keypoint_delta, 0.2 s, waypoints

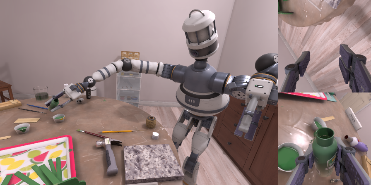R -421 334 651, -63 43 -65, -71 -66 26, 30. L 317 210 343, -43 77 -47, 57 64 51, 55. Camera 413, 2 33 94, 100 -7 0

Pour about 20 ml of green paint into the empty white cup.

R516495494483478502523522491 L500500500
